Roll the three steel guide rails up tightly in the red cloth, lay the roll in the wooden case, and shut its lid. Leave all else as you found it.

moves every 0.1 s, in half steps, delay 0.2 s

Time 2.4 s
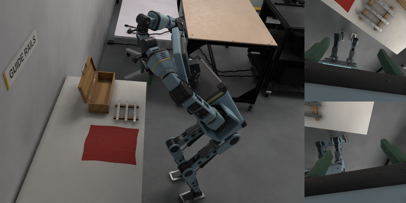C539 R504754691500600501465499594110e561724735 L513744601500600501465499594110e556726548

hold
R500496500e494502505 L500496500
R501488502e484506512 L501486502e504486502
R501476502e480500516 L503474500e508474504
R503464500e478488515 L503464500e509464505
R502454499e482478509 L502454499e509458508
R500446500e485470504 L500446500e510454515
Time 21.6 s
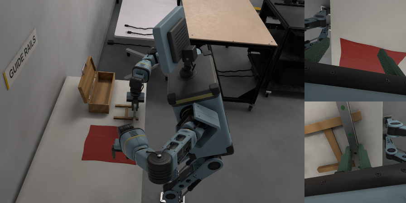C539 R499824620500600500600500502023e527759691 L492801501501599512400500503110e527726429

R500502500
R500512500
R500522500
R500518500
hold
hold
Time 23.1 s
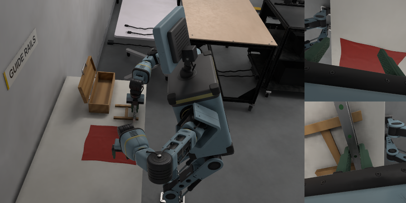C539 R499827620500600500600500502015e527761691 L492801501501599512400500503110e527726429

hold
R500488500
R499476498
R496464488e485482494
R492456473
R483458452
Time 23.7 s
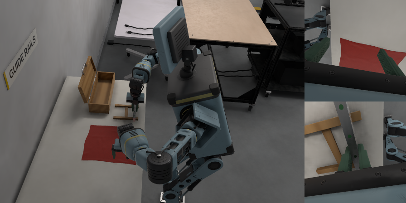C539 R499824620500600500600500501015e527760691 L492801501501599512400500503110e527726429

R475468433500502500500
R470484414
R466494402500502500500
R463498399500502500500
R463496396498502501500
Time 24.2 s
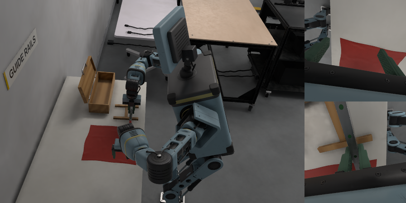C539 R493817603501600501600499500015e515760680 L492801501501599512400500503110e527726429

R465498398498504501500e450504405
R463498399e457500401
R464500401e466502402
R464502401498502501500e474502403
R467512411
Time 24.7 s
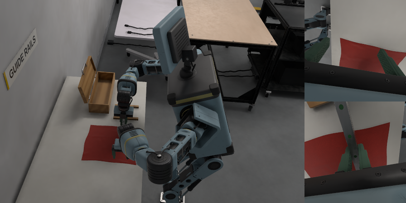C539 R483818576501600501600499498015e500763654 L492801501501599512400500503110e527726429

R471520421
R478532441500502500500
R484538457
R489536473
R493530485
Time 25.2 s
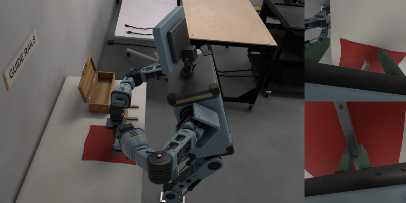C539 R475824555501600501600499496015e495765630 L492801501501599512400500503110e527726429

R496518495
R500512500498500501515
hold
R501504502
hold
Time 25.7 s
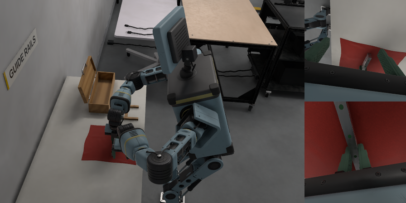C539 R474830552500600500600500496021e496768625 L492801501500599512400500503110e527726429

hold
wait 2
R498478501
R500454500
R502442499
R504448502 L500500503
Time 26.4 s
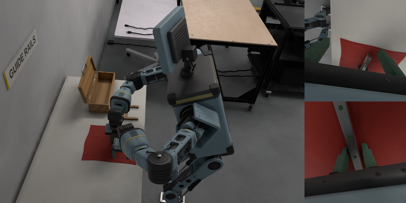C539 R474829552500600500600500496030e496768625 L492801501501599512400500503110e527726429

R511468507497500500500 L502508512
R522490515494500499500 L506516526500500500496
R541502529490500500500 L510528545
R554502539487500503508 L514538563500502503483
R562504545484500502500 L517544573
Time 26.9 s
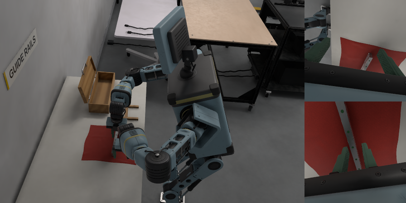C539 R476819553500600498600500496030e495764630 L492803504501599512400500503106e525726431

R566504547484500502511 L517546576500500503480e427510563
R566502547486500501500 L516546574500500503500e430514569
R560502544486500501508 L514542568500500503477e440520563
R545502531488500502500 L511532553501500502500e457518552
R529500520493498501500 L506520533e475514533
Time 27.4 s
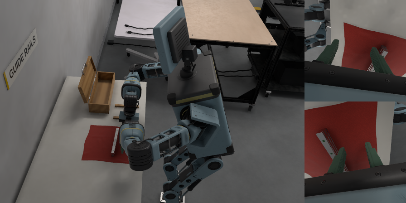C539 R493819565497599484600502496044e501769651 L496814523499599512400498504072e506729446

R516502510 L504512515
hold
hold
hold
R502524499 L502522499
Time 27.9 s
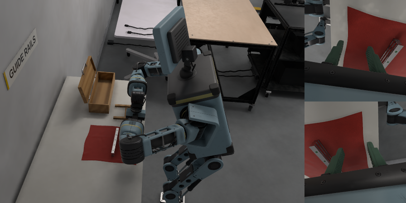C539 R500819570497597478600503496052e505771659 L498819531498599512400498504052e500732454

R502546499 L502542499
R502550499 L500546500
R502538499 L498536501
R502530499 L500528500
R500520500 L499520498
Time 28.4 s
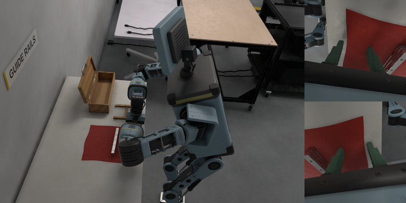C539 R501828570497598478600502496052e507774659 L498827531498599512400498504052e499737455

R496512501 L494512499
R490512500500502500490 L490512500500500500490e495498507
R486512501 L486512498e497498505
R481512502500500500482 L482512499500500500480
R478512502 L482512499
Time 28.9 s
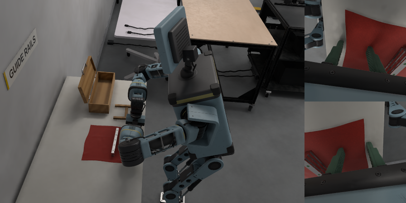C539 R501830570497597478600502496044e508776659 L498830531498599512400497504046e498739456

R484512502502502499490 L484512500500500500490
R486512501502502499500 L486512498
R488512502502500499490 L489512499500500497490
R487512503 L486512498
R494512502500500497494 L492512499500500497494
